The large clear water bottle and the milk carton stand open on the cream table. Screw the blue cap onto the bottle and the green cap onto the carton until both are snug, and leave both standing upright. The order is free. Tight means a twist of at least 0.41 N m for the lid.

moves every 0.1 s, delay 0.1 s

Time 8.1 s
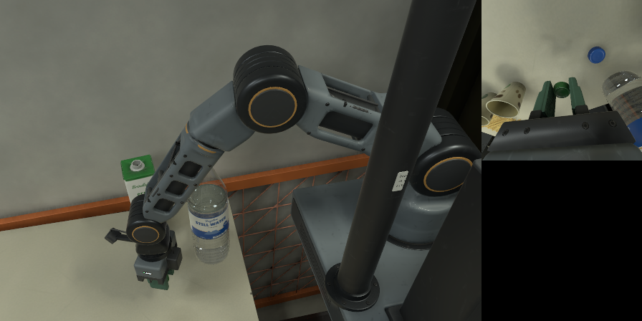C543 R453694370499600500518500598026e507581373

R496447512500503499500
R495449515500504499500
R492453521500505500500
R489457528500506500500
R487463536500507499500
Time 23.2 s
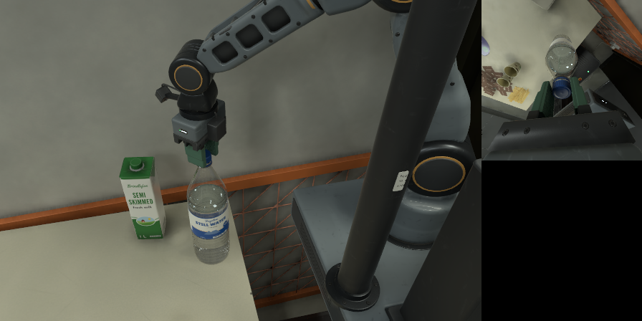C543 R478637400500600500557500582030e549543385

R501504500500552500500
R500504500500556499500
R500505500500556499500
R501505500500557499500
R500505500500557499500
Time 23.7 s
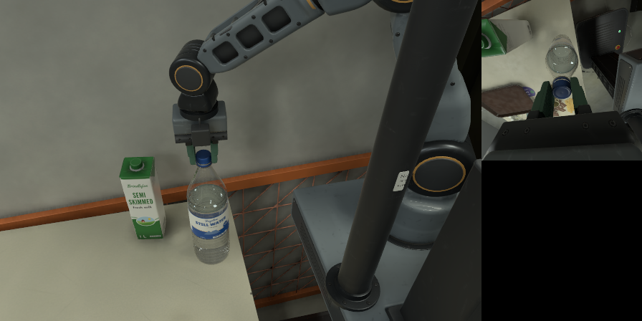C543 R478637400500600500600500500030e548543385

R500506500500557499500
R500506500500557500500
R500506500500557500500
R500507500500557499500
R500507500500556499500
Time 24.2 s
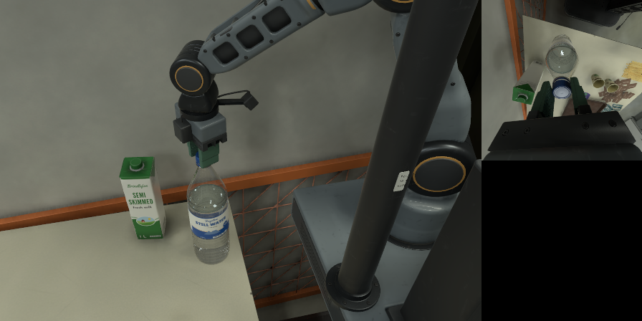C543 R478637400500600500540500408030e548543385

R500508500500556500500
R500509500500557500500
R500511500500557500500
R500512500500557499500
R500514500500557499500
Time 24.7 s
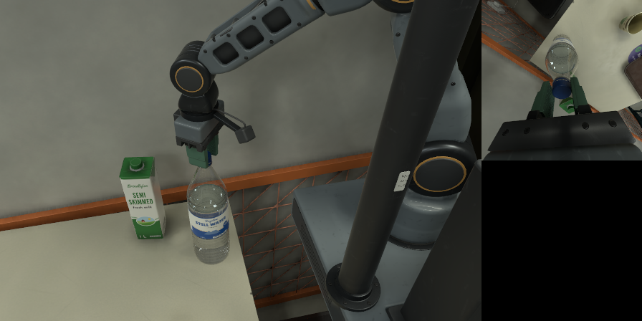C543 R478637400499600500449500414030e548543385

R500515500500557500500
R500515500500557500500
R500515500500557499500
R500515500500557499500
R500515501500557499500
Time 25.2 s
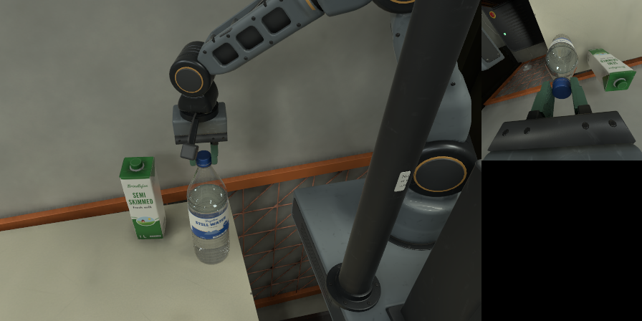C543 R478637400500600501400500501030e548543385

R500515501500553500500
R501515500500535499500
hold
hold
hold
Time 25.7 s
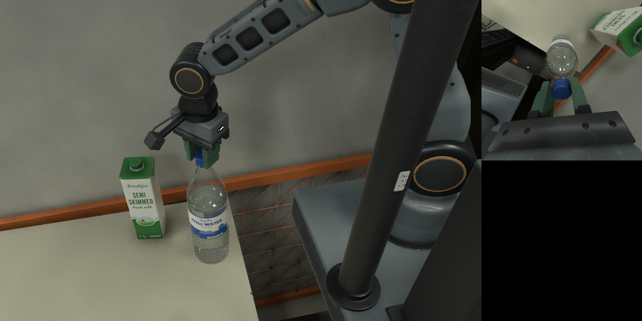C543 R478638400499600501418499558030e548543385

R501507500499501499500
R500501500499500499511
R500500500
hold
hold
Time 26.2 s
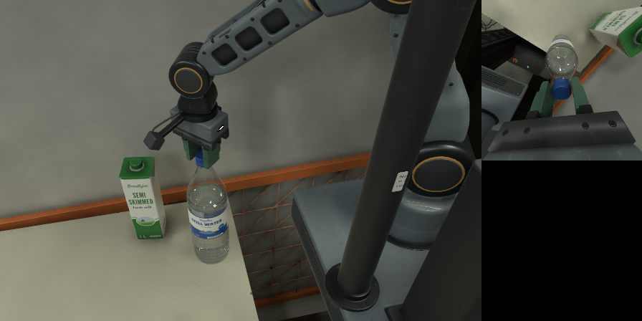C543 R478638400500600501418499557037e548544385

R500498500500500500540
R500486500500500502540
R500473500501500505540
R500466500503500515535
R500465500505500526500
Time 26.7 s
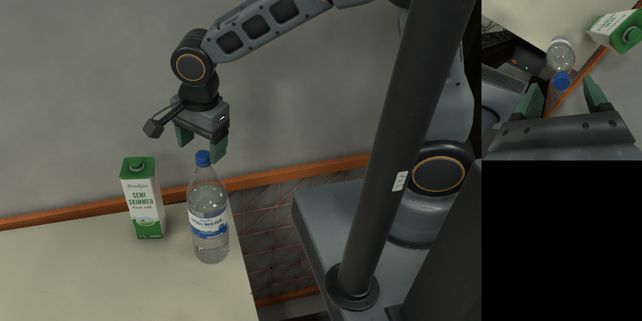C543 R477628400489599502419490557077e557540383

R501467500506500532500
R501471500507500533500
R500475501507500532500
R501476500506500530500
R501479500505500525500
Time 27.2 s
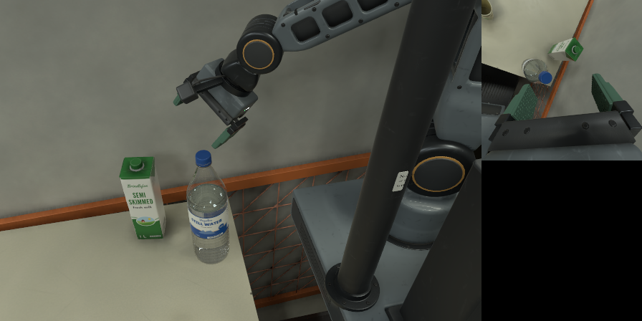C543 R478614400440579512437443553094e580537378

R501484500504501519500
R500491500503501511500
R500497500
hold
hold
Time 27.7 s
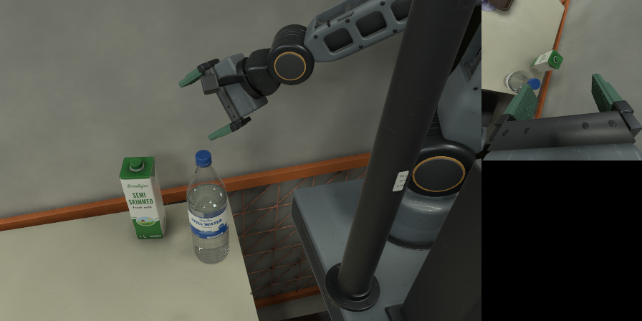C543 R478608400423562517453427550094e590538376

hold
hold
hold
hold
hold
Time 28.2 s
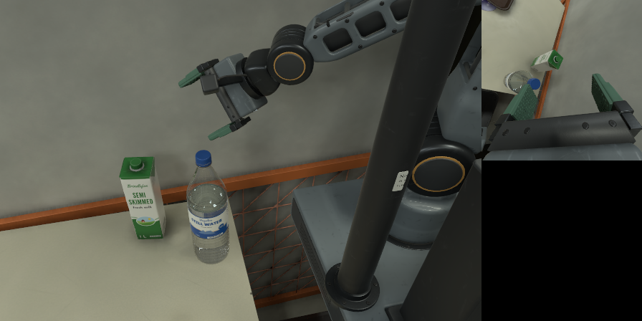C543 R478608400423562517453428550094e590538376

hold
hold
hold
hold
hold
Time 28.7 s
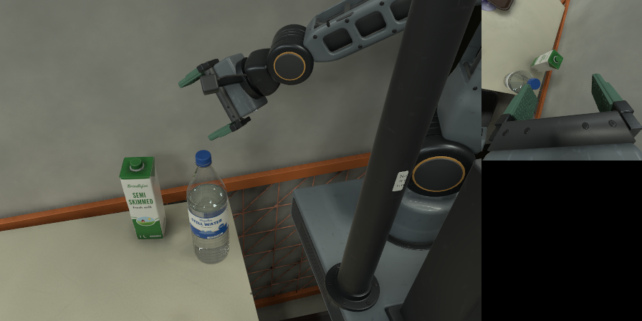C543 R478608400423562517453428550094e590538376

done
